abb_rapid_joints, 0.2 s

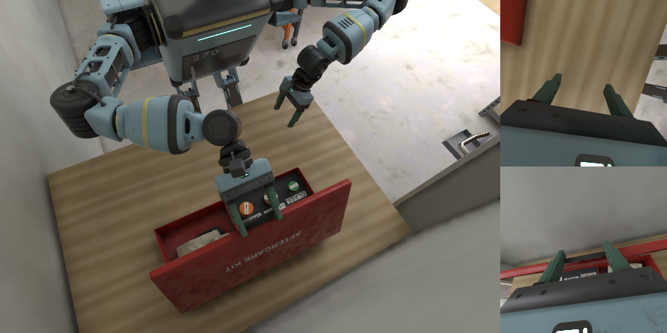R joints 129 33 -91 90 -132 66 67, 719 -168 1126, 86 0 -52, 0 -100 -1, 70. L joints 140 46 -120 135 89 -50 -4, 378 121 919, 8 -34 -94, -100 -3 -7, 80. Torso joints 404. Base. Camera 838 -279 1690, -38 24 -89, 44 90 5
T_ROB_R: MoveAbsJ [129.1,33.3,-90.7,90.4,-131.8,66.0,67.0], vmax, fine, tool0;
T_ROB_R: g_MoveTo 70.2;
T_ROB_L: MoveAbsJ [139.7,46.4,-119.9,134.6,89.2,-50.0,-3.7], vmax, fine, tool0;
T_ROB_L: g_MoveTo 79.5;
Set_torso [404.0];
Set_base [0.0,0.0,0.0];

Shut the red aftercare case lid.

T_ROB_R: MoveAbsJ [129.6,35.5,-91.1,96.0,-132.3,68.0,69.9], vmax, fine, tool0;
T_ROB_R: g_MoveTo 66.1;
T_ROB_L: MoveAbsJ [139.8,46.5,-119.8,134.8,89.1,-50.1,-3.6], vmax, fine, tool0;
Set_base [0.0,-0.1,0.0];
